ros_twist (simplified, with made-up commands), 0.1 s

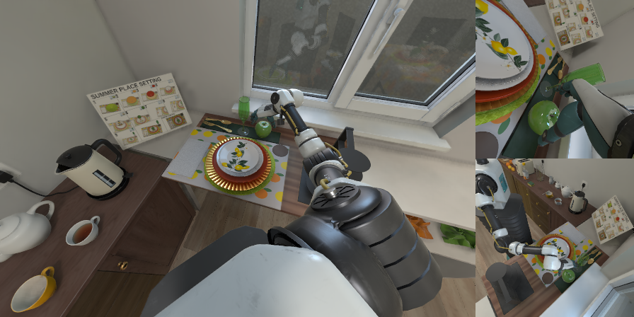R 534 -519 124, 17 -22 -96, 79 61 0, 96, tips 15 -12 123, 21 105 124, 4 106 125, -13 107 122, -28 103 103. Base. Camera 55 -47 681, 51 -33 -79, -54 -84 0

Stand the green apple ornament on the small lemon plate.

twist: {linear: {x: 0.006, y: -0.006, z: -0.005}, angular: {x: -0.03, y: -0.05, z: 0.05}}
gripper: {position: 0.096}
thumb: {thumb_x: 0.000, thumb_y: 0.000, thumb_z: 0.000}
index: {index_x: 0.000, index_y: 0.000, index_z: 0.000}
middle: {middle_x: 0.000, middle_y: 0.000, middle_z: 0.000}
ring: {ring_x: 0.000, ring_y: 0.000, ring_z: 0.000}
little: {little_x: 0.000, little_y: 0.000, little_z: 0.000}
cmd_vel: {linear: {x: 0.000, y: 0.000}, angular: {z: 0.00}}
